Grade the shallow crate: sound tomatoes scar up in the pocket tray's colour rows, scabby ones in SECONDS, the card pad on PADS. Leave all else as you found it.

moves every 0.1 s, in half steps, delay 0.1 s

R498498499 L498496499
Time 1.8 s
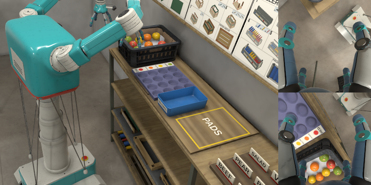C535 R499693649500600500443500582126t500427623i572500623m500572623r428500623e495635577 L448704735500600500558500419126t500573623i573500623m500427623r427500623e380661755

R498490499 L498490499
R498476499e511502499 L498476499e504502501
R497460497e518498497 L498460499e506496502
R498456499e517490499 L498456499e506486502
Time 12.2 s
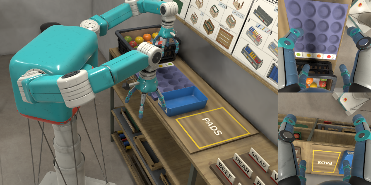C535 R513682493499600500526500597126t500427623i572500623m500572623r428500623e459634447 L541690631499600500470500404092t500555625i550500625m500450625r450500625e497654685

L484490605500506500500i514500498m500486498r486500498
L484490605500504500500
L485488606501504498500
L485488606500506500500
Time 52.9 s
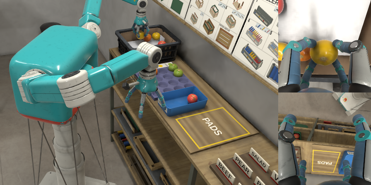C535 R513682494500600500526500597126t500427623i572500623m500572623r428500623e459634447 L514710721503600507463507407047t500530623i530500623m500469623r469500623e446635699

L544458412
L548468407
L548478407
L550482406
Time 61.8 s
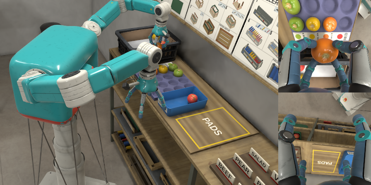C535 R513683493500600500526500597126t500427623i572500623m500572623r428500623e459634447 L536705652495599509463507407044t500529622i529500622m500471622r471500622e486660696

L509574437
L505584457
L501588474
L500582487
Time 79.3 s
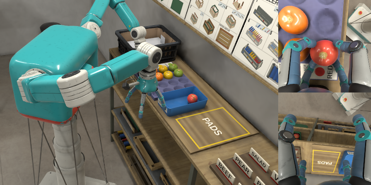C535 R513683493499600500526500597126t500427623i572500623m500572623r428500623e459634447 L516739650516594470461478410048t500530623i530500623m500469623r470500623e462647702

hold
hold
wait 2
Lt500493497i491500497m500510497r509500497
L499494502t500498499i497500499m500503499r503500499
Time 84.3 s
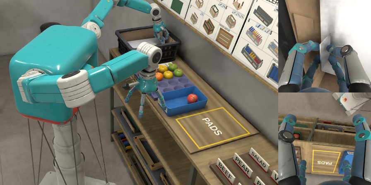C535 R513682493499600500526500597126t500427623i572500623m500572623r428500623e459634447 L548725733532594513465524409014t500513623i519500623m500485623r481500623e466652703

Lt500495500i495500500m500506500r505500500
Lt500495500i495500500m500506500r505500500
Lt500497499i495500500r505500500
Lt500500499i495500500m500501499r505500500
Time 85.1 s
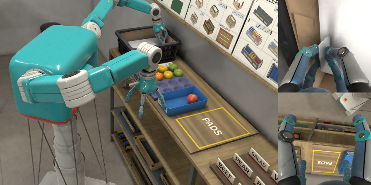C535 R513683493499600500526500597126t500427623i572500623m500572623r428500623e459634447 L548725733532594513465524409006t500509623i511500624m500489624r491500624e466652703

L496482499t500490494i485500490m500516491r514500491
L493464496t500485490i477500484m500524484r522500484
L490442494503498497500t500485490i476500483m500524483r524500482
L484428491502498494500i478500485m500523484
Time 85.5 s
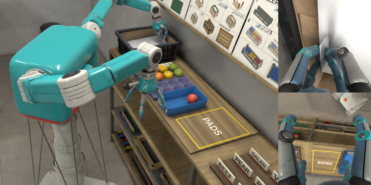C535 R513683494499600500526500597126t500427623i572500623m500572623r428500623e459634447 L547718732533594514466525409001t500506622i508500622m500492622r492500623e463649703

L474418488503500490500r523500484
L468412485505500488500i479500486e436454492
L465410483506498487500r521500485e434460491
L465410486503498487500
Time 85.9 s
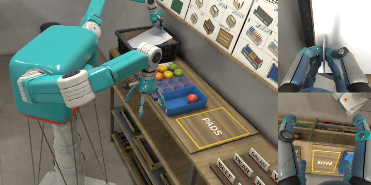C535 R513683493499600500526500597126t500427623i572500623m500572623r428500623e459634447 L541700729540590517469531410000t500506622i508500622m500493622r493500622e451639701

L472408489502500491500
L478406492501500498500
L478410492498500506500
L472418489494500513500
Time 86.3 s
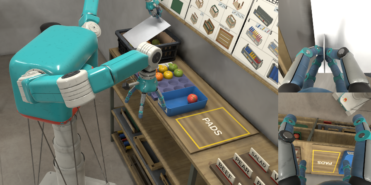C535 R513682493499600500526500597126t500427623i572500623m500572623r428500623e459634447 L536681727542589518470532410000t500506622i508500622m500493622r493500622e443634699

L463438481492500522500
L457464471488500529500
L457492452485496529500
L458514435486490528500
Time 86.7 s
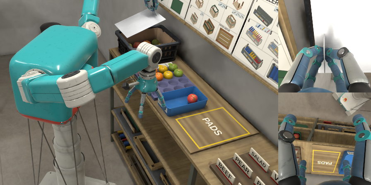C535 R513682494499600500526500597126t500427623i572500623m500572623r428500623e459634447 L526673718522597509467516407000t500506622i508500622m500493622r493500622e444633698

L463526423489488525500
L470530419490488521500
L482532416494486513500
L492532414496484507500i480501487m499521485r521501485
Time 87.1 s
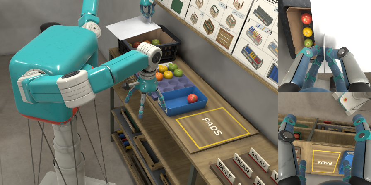C535 R513682494499600500526500597126t500427623i572500623m500572623r428500623e459634447 L520680702509599506474508404000t500506622i508500622m500493622r493500622e443630696

L498530411497482503500
L501530413496484502500i480501487m499521485r521501485
L500526426496486502500i480501487m499521485r521501486
L500518445497490503500i480501487m499521485r521501486
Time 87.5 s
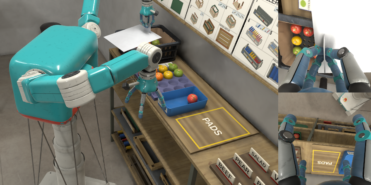C535 R513683493499600500526500597126t500427623i572500623m500572623r428500623e459634447 L520687684506600505485505401000t500506622i508500622m500493622r493500622e446630696

L500508469499494502500i480501487m499521485r521501485
Lt499485490i480501487m498521485r521501485
Li480501487m498521485r521501485
Li480501487m498521485r521501485
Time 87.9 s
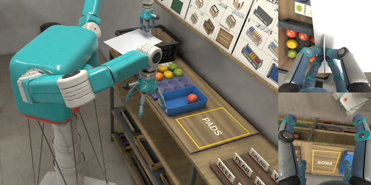C535 R513682494499600500526500597126t500427623i572500623m500572623r428500623e459634447 L520688680505600504488505401000t500506622i508500622m500493622r493500622e448631697

Li480501487m498521485r521501485 B500500499
Li480502487m498521485r521501485 B500500493
Lt499485490i480502487m498521485r521502485 B500500480
L498498499t499485490i480502487m498521485r521502485 B500500465
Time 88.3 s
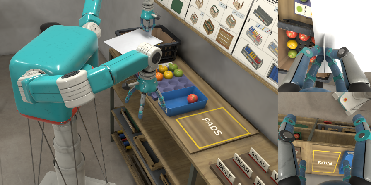C535 R512683492499600500528500596126t500427623i572500623m500572623r428500623e457634446 L523688678505600504486505401000t500506622i508500622m500493622r493500622e451631696

Lt499485490i480502487m498521485r521502485 B500499452
R500498497 L503498497t499485490i481502487m498521485r521502485 B500498442
Lt499485490i481502487m498521485r521502485 B500497433
R498498499 Lt499485490i481502487m498521485r521502485 B500495428
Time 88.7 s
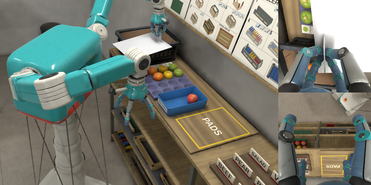C535 R497682476499600500546500589126t500427623i572500623m500572623r428500623e437634442 L543688657506600503467505406000t500506622i508500622m500493622r493500622e472631690

Lt499485490i481502487m498521485r521502485 B500493427
L498498499t499485490i481502487m498521485r521502485 B501491428
L500498497t499485490i481502488m498521485r521502485 B500489430
Lt499485490i481502488m498522485r521502485 B499488439
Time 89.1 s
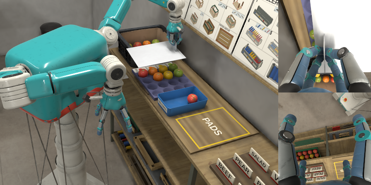C535 R477683462500600500563500577126t500427623i572500623m500572623r428500623e411634442 L561688628506600502448505415000t500506622i508500622m500493622r493500622e500632677

Lt499485490i481502488m498522485r521502485 B499485449
L497496503t499485490i481502488m498521485r521502485 B499483460
Lt499485490i481502488m498521485r521502485 B498482474
L500498503t499485490i481502488m498521485r521502485 B498481486
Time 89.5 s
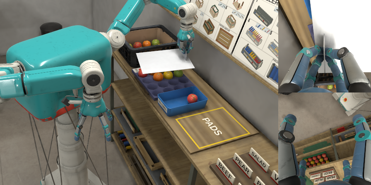C535 R468683457500600500571500571126t500427623i572500623m500572623r428500623e397634444 L568688614507600501439505421000t500506622i508500622m500493622r493500622e514631666

R498496506 L496498507t499485490i481502488m497522485r521502485
R499496504 Lt499485490i481502488m497521485r521502485
Lt499485490i481502488m497521485r521502485
Lt499485490i481503488m497521485r521502485
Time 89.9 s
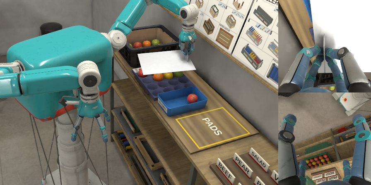C535 R467683457500600500572500570126t500427623i572500623m500572623r428500623e396634445 L568688613507600501438505421000t500506622i508500622m500493622r493500622e515631665

Lt499485490i481503488m497521485r521502485
Lt499485490i481503488m497521485r521502485
Lt499485490i481503488m497521485r521503485
Lt499484490i481503488m497521485r521503485
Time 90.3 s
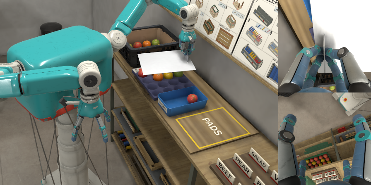C535 R467683457500600500572500570126t500427623i572500623m500572623r428500623e396634445 L568688613507600501438505421000t500506622i508500622m500493622r493500622e515631665

Lt499484490i481503488m497521485r521503485
Lt499484490i482503489m497521485r521503485 B500500500
L506498487500498500500t499484489i481503488m497521485r521503485
L523500461500496497500t499484489i481503488m497521485r521503485
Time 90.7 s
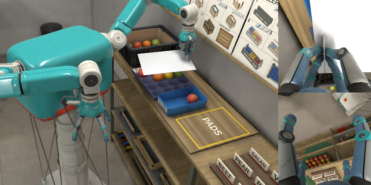C535 R468683456500600500571500570126t500427623i572500623m500572623r428500623e398634444 L569688612507600501439505421000t500506622i508500622m500493622r493500622e516632664

R496498502 L534500439501494496500t499484489i481503488m497521485r521503485
L542500423501490493500t499484489i481503488m497521485r521503485
R498498499 L552504412501488493500t499484489i482503488m497521485r521503485
L555504408501488493500t499484489i482503489m497521485r521503485e607618415
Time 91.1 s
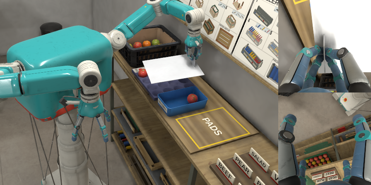C535 R467683457500600500572500570126t500427623i572500623m500572623r428500623e396634444 L578689596511599502445508417000t500506622i508500622m500493622r493500622e538652656

L550504406502488491500t499484489i482503489m497521485r521503485e579568402
L544502409502490491500t499484489i482503489m497521485r521503485e555524402
R497496503 L544502412502490491500t499484489i482503489m497521485r521503485e539504409
L549504413502488491500t499484489i482503489m497521485r521503485e530490407
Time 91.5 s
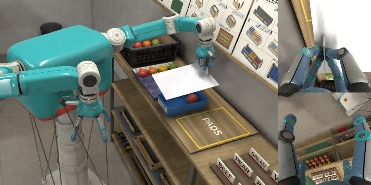C535 R466683457500600500572500570126t500427623i572500623m500572623r428500623e396634445 L591691573516598506453513412000t500506622i508500622m500493622r493500622e552661634

R503498503 L552506412502486491500t499484488i482503488m497521485r521503484e521484408
L552508412501486490500t499484488i482503488m497521485r521503484e517492404
L552518418502488489500t499484489i482503489m497521485r521503485
L558534426503492487500t499484489i482503489m497521485r520503486
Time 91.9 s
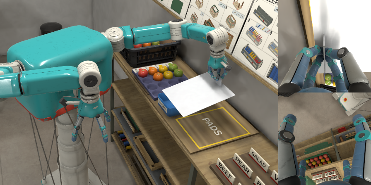C535 R467683457500600500572500570126t500427623i572500623m500572623r428500623e396634445 L601693557522597509463517409000t500506622i508500622m500493622r493500622e555660613

L558556447505496485500t499484489i482503489m497521485r520503486
L555574476505500485500t499484489i482503489m497521485r520503486
L551584499503500487500t499484489i482503489m497521485r521503485
L545584509502500489500t499484489i482503489m497521485r521503485
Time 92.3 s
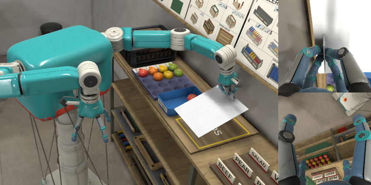C535 R467683457500600500572500570126t500427623i572500623m500572623r428500623e396634445 L614708550531594514467524409000t500506622i508500622m500493622r493500622e556666601

L535580512t499484489i482503489m497521485r520503486
L528574514t499484489i482503489m497521485r520503486
L522568511t499484488i482503489m497521485r521503485
L518560510499500502500t499484489i482503489m497521485r520503486
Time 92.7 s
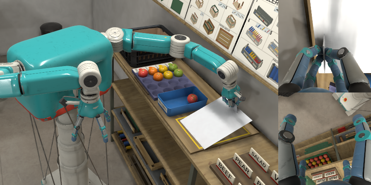C535 R467683457499600500572500570126t500427623i572500623m500572623r428500623e396634445 L621725552533593514467526409000t500506622i508500622m500493622r493500622e556674599

L512552508t499484489i482503489m497521485r520503486
L509546505t499484489i482503489m497522485r520503486
L506540505499502502500t499484488i481503488m497522484r520503486
L506532505t499484489i481503488m497523484r521503486
